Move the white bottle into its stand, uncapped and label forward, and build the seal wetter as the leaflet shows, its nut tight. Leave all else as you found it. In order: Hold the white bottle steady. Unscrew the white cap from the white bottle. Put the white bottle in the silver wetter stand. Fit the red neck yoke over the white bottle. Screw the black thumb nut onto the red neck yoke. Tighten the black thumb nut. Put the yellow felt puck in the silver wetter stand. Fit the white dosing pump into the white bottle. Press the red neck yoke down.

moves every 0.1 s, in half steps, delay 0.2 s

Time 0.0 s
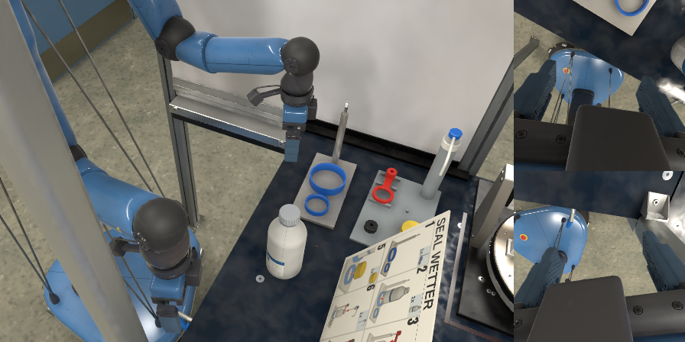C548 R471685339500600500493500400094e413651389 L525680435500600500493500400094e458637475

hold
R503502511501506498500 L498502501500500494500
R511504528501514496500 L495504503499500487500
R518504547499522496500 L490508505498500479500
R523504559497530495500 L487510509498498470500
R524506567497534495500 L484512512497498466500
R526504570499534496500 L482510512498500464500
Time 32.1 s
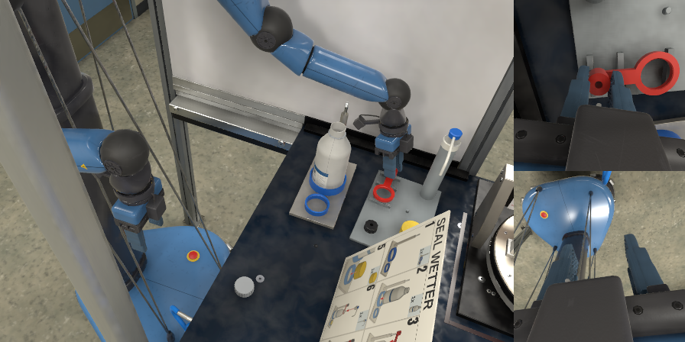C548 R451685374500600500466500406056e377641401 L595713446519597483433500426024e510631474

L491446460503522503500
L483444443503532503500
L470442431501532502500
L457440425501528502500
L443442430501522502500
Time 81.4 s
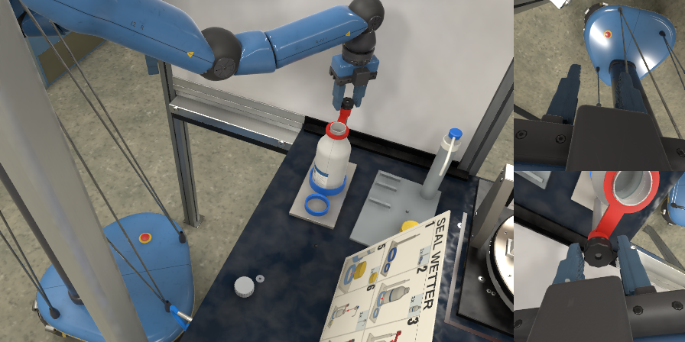C548 R558671460500600500411500455040e485617429 L432685515500600500521500402042e355641499

R500500500500402500500
R500500500500402500500
R500498500499402502500
R498500499499402502500
R500500500500402500500
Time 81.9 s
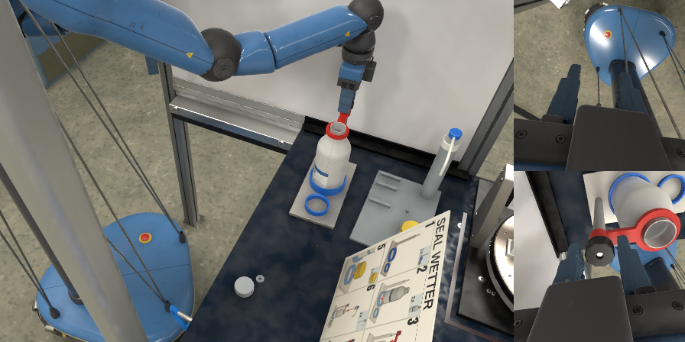C548 R558671460500600500483500401040e485617429 L432685515500600500521500402042e355641499

R500500500500402500500
R500498500500402500500
R500498500500402500500
R500500500500402500500
R500500500500424500500
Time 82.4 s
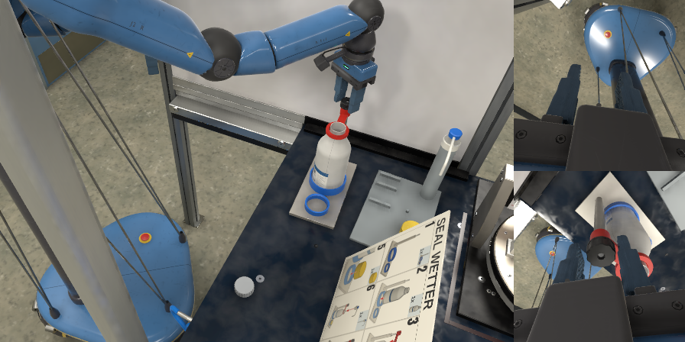C548 R558671460500600500570500428040e485617429 L432685515500600500521500402042e355641499

R498500499500464500500
hold
hold
R500498500500500500460
hold
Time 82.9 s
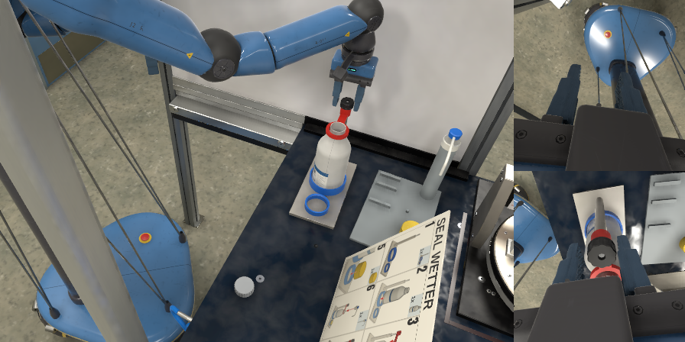C548 R558671460500600500594500465040e484617429 L432685515500600500521500402042e355641499

hold
hold
hold
hold
R496500501500524500500
R496500501500564500500
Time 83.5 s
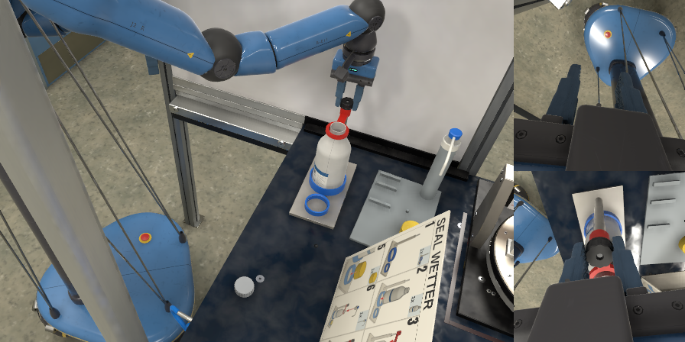C548 R559671460500600500594500465030e485617429 L432685515500600500521500402042e355641499

R496500501500592500500
R496500501500600500500
R496500501500600500500
R496500501500602500500
R496500501500602500500
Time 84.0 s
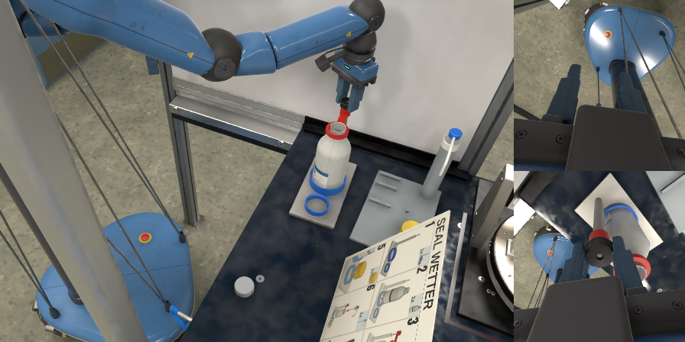C548 R559671460500600500541500409030e485617429 L432685515500600500521500402042e355641499

R496500501500602500500
R496500501500602500500
R496500501500602500500
R496500501500602500500
R496500501500602500500
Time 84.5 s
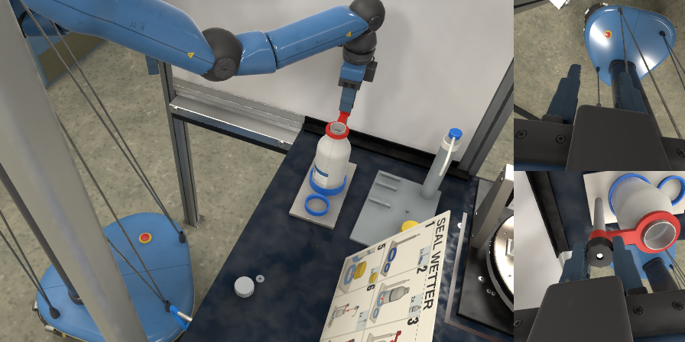C548 R559671460500600500441500419030e485617429 L432685515500600500521500402042e355641499

R498500501500604500500
R499500498500604500500
R499500498500604500500
R499500498500606500500
R497500497500608500500
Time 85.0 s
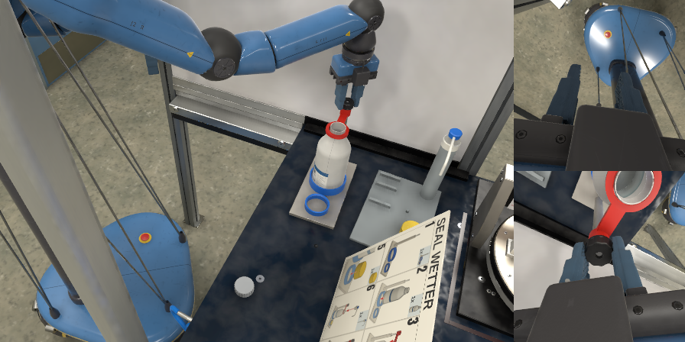C548 R559671460500600500400500490030e485617429 L432685515500600500521500402042e355641499

R497500497500608500500
R495500496500584500500
R496500499500542500500
hold
hold
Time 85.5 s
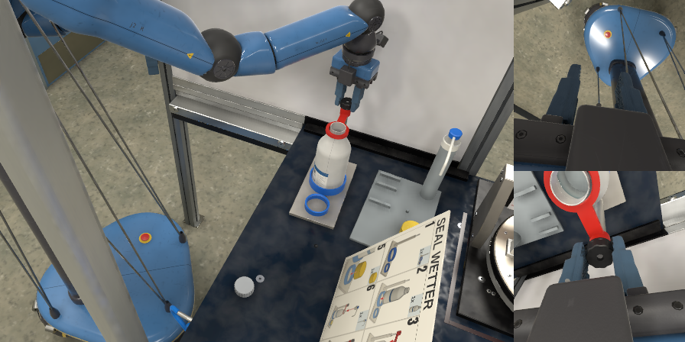C548 R559671459500600500420500560030e484617429 L432685515500600500521500402042e355641499

R498500501500506500514
hold
hold
hold
hold
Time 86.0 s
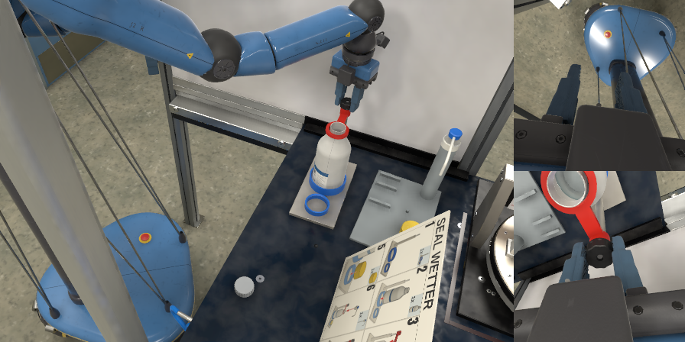C548 R558671459500600500421500561034e484617429 L432685515500600500521500402042e355641499

hold
R500496500
R500478500
R501458498500498500500
R499454489499488502500
